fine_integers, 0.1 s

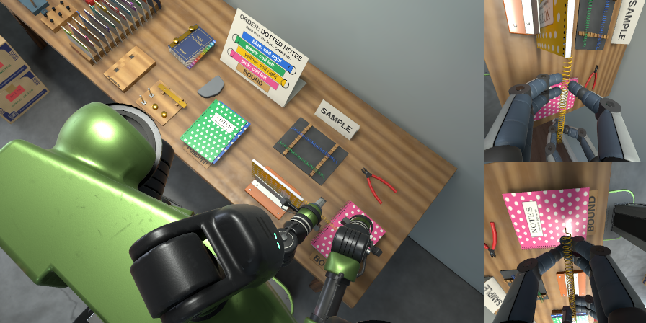R 389 -149 144, 0 0 -100, -100 4 0, 0, tips 0 -1 143, 12 1 145, -12 1 145. L 388 -27 167, 51 1 -86, 86 -5 50, 8, tips 0 12 145, 12 -13 146, -12 -13 146. Base. Camera 46 -53 1336, 26 23 -94, 65 -76 -1
38945,-14927,14382,-21794,22590,34,0,0,-87,14258,1152,72,14534,-1151,127,14509,38785,-2683,16667,19748,18886,5488,786,0,1238,14476,1151,-1259,14595,-1152,-1257,14573,0,0,0

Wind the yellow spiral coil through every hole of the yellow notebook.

38943,-14940,14393,-21796,22589,44,0,0,1469,13352,1152,-1317,13737,-1152,-1218,13757,39001,-2828,16754,22187,21169,1760,0,0,344,14178,1151,-654,14394,-1152,-651,14371,-9,-13,0
